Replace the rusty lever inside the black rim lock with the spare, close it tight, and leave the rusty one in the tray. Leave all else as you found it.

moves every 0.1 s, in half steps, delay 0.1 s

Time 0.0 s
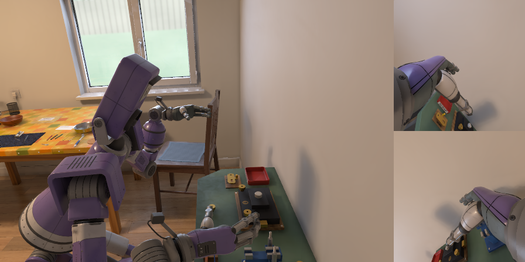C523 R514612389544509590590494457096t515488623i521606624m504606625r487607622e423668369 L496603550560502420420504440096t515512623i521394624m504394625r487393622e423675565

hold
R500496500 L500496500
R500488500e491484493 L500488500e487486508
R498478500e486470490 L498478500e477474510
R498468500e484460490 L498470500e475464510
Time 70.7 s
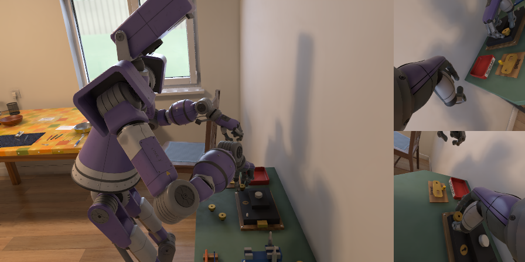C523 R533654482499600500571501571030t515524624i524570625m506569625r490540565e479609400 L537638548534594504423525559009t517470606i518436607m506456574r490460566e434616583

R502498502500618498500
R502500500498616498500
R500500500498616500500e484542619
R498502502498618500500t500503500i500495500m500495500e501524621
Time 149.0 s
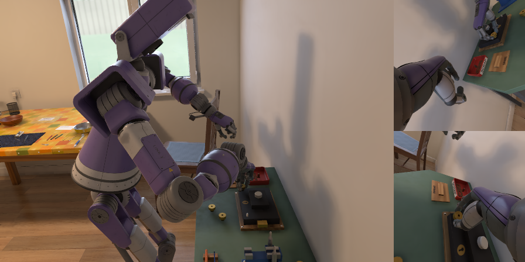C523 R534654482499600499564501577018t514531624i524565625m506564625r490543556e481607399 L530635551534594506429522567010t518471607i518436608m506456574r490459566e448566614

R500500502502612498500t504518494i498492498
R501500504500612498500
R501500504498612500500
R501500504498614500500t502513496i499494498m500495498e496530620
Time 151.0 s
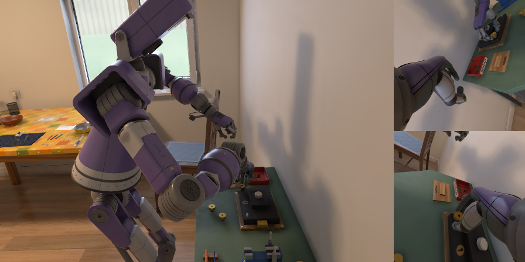C523 R533654482500600498544502590031t515524624i524570625m507570625r490540565e485603398 L530635551534594506429522567010t518471607i518436608m506456574r490459566e448567614

R504498501502394502500
R504498501502390502500
R503498504502388502500
R501498504500390500500
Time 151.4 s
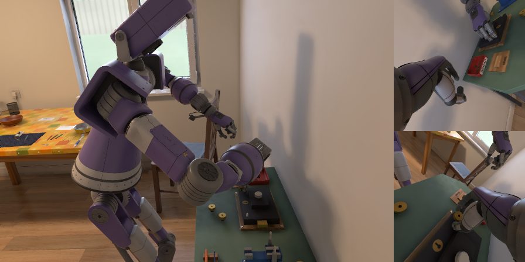C523 R534654482500600499469501595031t515524624i524570625m507570625r490540566e497596405 L530635551534594506429522567010t518471607i518436608m506456574r490459566e448567614

R500498502500390500500
R500500502498390500500t500501500i500499500m500498500
R500502502498388500500t500504500i500497500m500496500
R500502502498392500500m500496500
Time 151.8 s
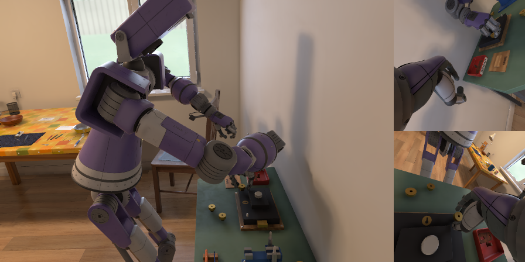C523 R534654482501600501410500544030t515524624i524570625m507570625r490540566e508593424 L530635551534594506429521567010t518471607i518436608m506456574r490459566e448567614

R500500502498428500500t500504500i500497500m500496500
R500498502498470500500t500504500i500497500m500496500
Ri500497500
Rt499500500i500499500m499500500
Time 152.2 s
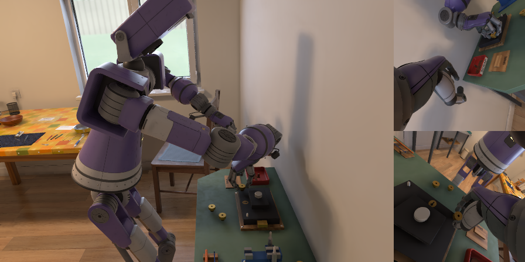C523 R534654482500600501400500494022t515528624i524566625m507565625r490540566e511590436 L530635551534594506429522567010t518471607i518436608m506456574r490459566e448567614

R502500500498506500500t501511497i499497499m499495498r500500499e503494495
R500502498500540500500t502522492i499491497m499490495r500500497e496502470
R500502498500582500500t503528489i498487496m500486494
R500500498500604500500r500500497
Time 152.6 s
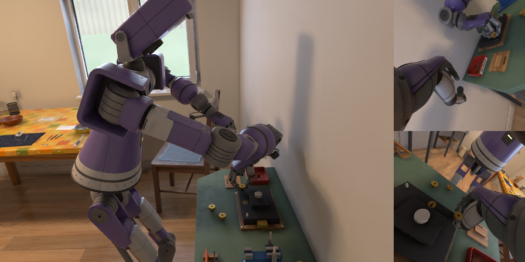C523 R534654482500600500400500506019t515531624i523565625m506563625r490540565e511589434 L530635551534594506429522567010t518471607i518436608m506456574r490459566e448567614

R498500498500612500500i498487496r500500497
R498500498500610500500i498488496r500500497e452524400
R498500498502612500500t503524491i498489497m499488495r500500497
R498500498502612500500t503522492i498490497m499489496r500500497
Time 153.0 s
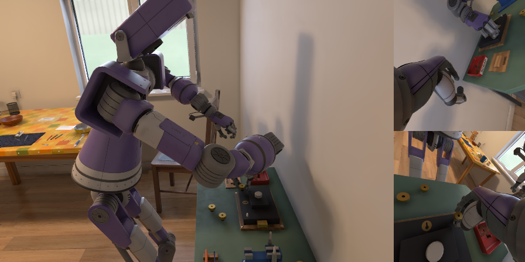C523 R534655482500600499432501573018t515531624i524564625m507563625r490540561e504595416 L530635551534594506429522567010t518471607i518436608m506456574r490459566e448567614

R498500498502610500500t503520493i499491497m499490496
R498500500502608500500t502518494r500501498
R496500501502606500500t502517495i499492498m500491497e436534462
R496500501502606500500t502516495r500501499
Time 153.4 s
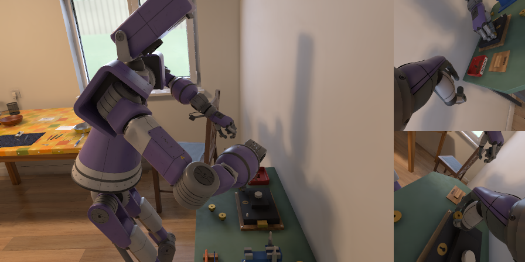C523 R534655482500600499505501600018t515531624i524564625m506563625r490541558e491598400 L530635551534594506429522567010t518471607i518436608m506456574r490459566e448566614

R498500502500606500500i499493498r500501499
R498500502500606498500t503515495e442566534
R498500502500610498500m500491497r499501499
R498500502500614498500
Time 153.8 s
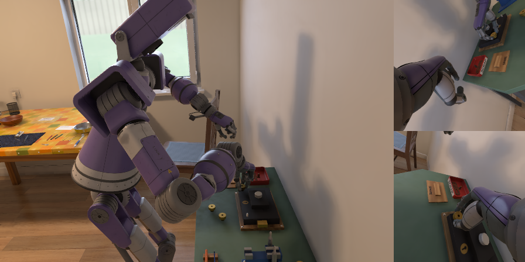C523 R534655482499600500572501569018t515531624i524564625m506563625r490542557e479609400 L530635551534594506429522567010t518471607i518436608m506456574r490459566e448566614

R498500502500612498500
R500500502500612498500t502517495i498493498e477552610
R500500502498612500500t502515495i498494498e494536616
R500500502498612500500t501507498i499497499m500497498e506522618
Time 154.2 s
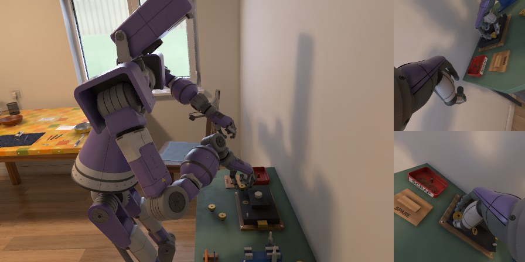C523 R534655482500600501600500495018t515531624i524564625m506563625r489543556e471623419 L530635551534594506429522567010t518471607i518436608m506456574r490459566e448567614

R500500502498610500500t500500499i501500500m500501500
R500500502498580498500t500499500i501501500m500502500
R498500502t501500500i501502500m500502500
R498500500498478500500t501499500i500503500m500502500
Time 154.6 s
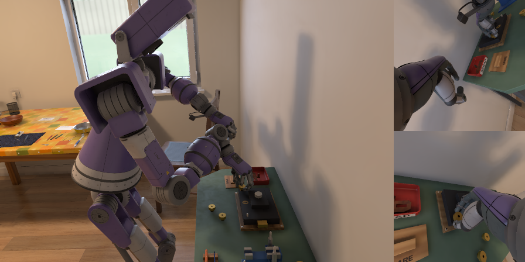C523 R534654482500600500572500431022t514528624i524565625m506565625r489543556e472626441 L530635551534594506429522567010t518471607i518436608m506456574r490459566e448567614

R500498500500428500500t501497500i500504500m500503500e501494419
R500498498500400500500i500502500m500503500
R500498498500390500500m500504500r500500501
R498500500500390502500t500498500i499500500m500502500r500498505e514462381
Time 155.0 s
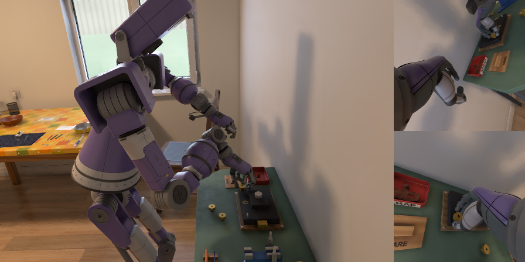C523 R534654482500600500593499464028t515526624i525568625m506568625r489543556e472625428 L530635551534594506429522567010t518471607i518436608m506456574r490459566e448566614

R500498500500388502500i499501500r500499505
R500498498502388502500r501499505
R500498498502388500500r501499505
R502498498502390500500r500499505
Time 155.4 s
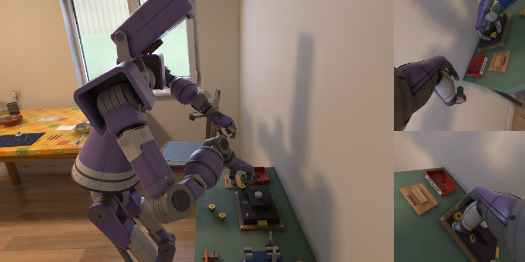C523 R533654482500600499591501543031t515524624i524569625m506570625r490541561e476615406 L530635551534594506429522567010t518471607i518436608m506456574r490459566e448567614

R502498498502394502500
R504498497502394502500
R504498499502396502500
R506498501502394502500
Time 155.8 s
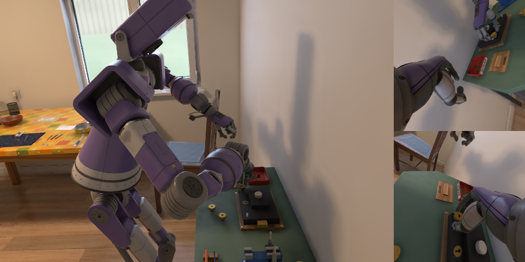C523 R533654482500600499534501594031t515524624i524569625m506570625r490540566e487601397 L530635551534594506429522567010t518471607i518436608m506456574r490459566e448567614

R504498501502392502500
R502498502500390500500
R501498504500390500500
R501500504500390502500
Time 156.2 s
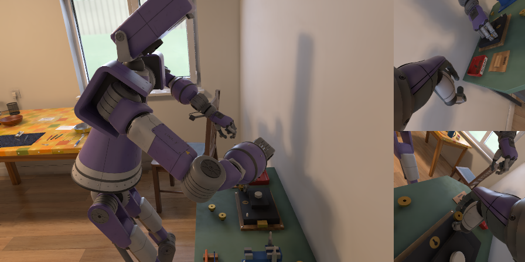C523 R534654482501600500458501591031t515524624i524569625m506570625r490540566e499596408 L530635551534594506429521567010t518471607i518436608m506456574r490459566e448567614

R502500502500390502500
R500500502498390500500t500504500i500497500m500495500
R500502502498388498500
R500500502498412498500m500495500e524474571
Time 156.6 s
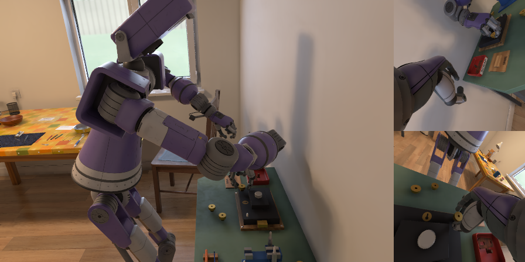C523 R534654482500600501406500533029t515525624i524569625m506569625r490540566e509592427 L530635551534594506429521567010t518471607i518436608m506456574r490459566e448567614

R502500500498456500500t500503500i500497500m500496500
hold
R500502500498498500500t500503501i500497501m500499500
R500500500t500504499i500499500m500497499
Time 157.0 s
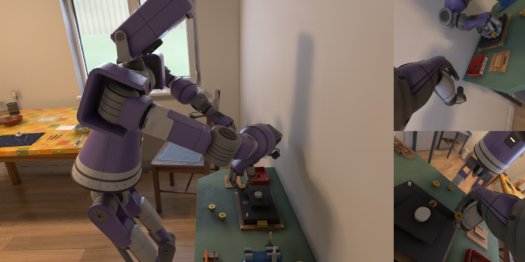C523 R534654482500600501400500494021t515529624i524565625m506564626r490540566e512588436 L530635551534594506429522567010t518471607i518436608m506456574r490459566e448567614

Rt501517495i499493498m499491496r500500498
R500502498500524498500t502519493i499492497m499490496r500500497
R500502498500568498500t501515495i499494498m500492497
R500500498500598500500i499493498m500491497r500500497
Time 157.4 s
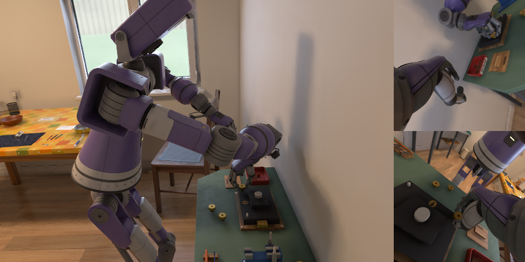C523 R534655482500600500400500500018t515531624i524564625m506563625r490540564e512589435 L530635551534594506429522567010t518471607i518436608m506456574r490459566e448567614

R500500498502610502500t502517495i499492498m500490497r500500497e465524406
R500500498502610500500t502519494i498491498m500489496
R500500498500612500500t503521493i498491497m500488495r500501497
R498500498500612500500t503520493m499489495
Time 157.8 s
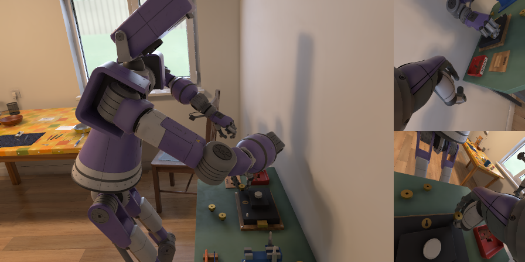C523 R534655482500600500426500568018t515531624i524563625m506563625r490540561e505594417 L530635551534594506429522567010t518471607i518436608m506456574r490459566e448566614

R498500498502612500500t503518494i499492497m499490496r500501497
R498500498502608500500t502517495i499493498r500501497
R498500500502608500500e439526452
R498500500500606500500r500501499e436542475
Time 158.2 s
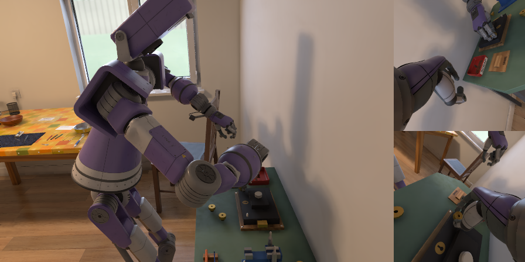C523 R534655482500600499498501600018t515531624i524564625m506563625r490542557e493598401 L530635551534594506429522567010t518471607i518436608m506456574r490459566e448567614

R498500500500606498500
R498502500500606498500t502515496i499493498m500491497
R498500502500608498500t502514496
R498500502500612498500t502513496i499494498m500492497
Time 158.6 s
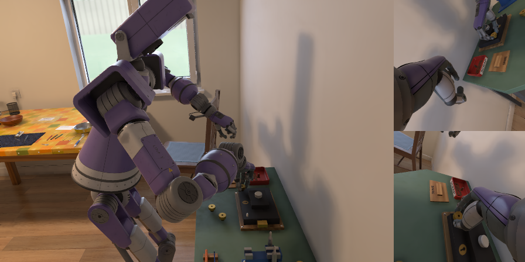C523 R534655482499600500567501574018t515531624i524564625m506563625r489543556e480608399 L530635551534594506429522567010t518471607i518436608m506456574r490459566e448567614

R500500502500614498500t502512496
R500500502500612498500
R500500502500612500500e482546618
R498500502498614500500t502508498i499497499m500496498e500528617
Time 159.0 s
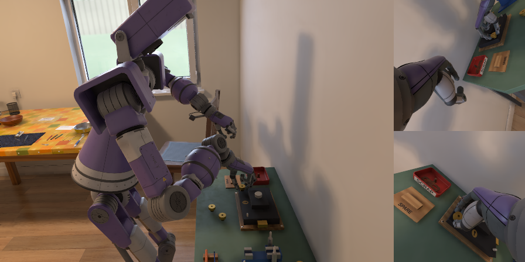C523 R534655482500600501600500504018t515530624i524563625m506563625r489543556e472622416 L530635551534594506429522567010t518471607i518436608m506456574r490459566e448567614

R500500502498610500500t500502500i500499500m500499500
R500500502498594500500t500499500i500501500m500501500
R498500502498556500500t500499500i500502500m500502500
R496502501498502500500t501499500i500503500m500502500e504498501
